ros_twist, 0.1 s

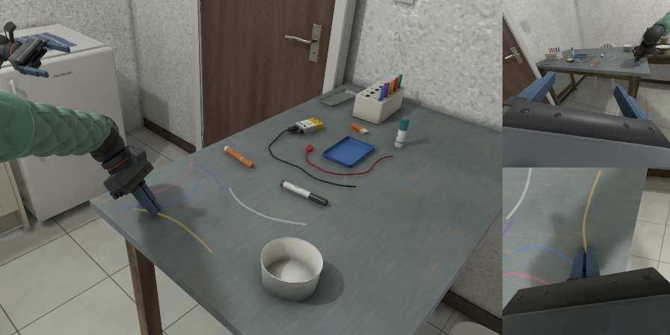R 739 -570 26, 21 -54 -82, -93 -37 0, 3. L 871 49 194, 40 -91 -7, -86 -35 -36, 110. Camera 293 -1208 636, 66 52 -54, 64 -77 4

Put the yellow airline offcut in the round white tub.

right_twist: {linear: {x: 0.033, y: -0.069, z: 0.176}, angular: {x: 0.00, y: 0.00, z: -0.32}}
right_gripper: {position: 0.000}
left_twist: {linear: {x: -0.004, y: 0.005, z: 0.004}, angular: {x: 0.00, y: 0.00, z: 0.00}}
left_gripper: {position: 0.110}
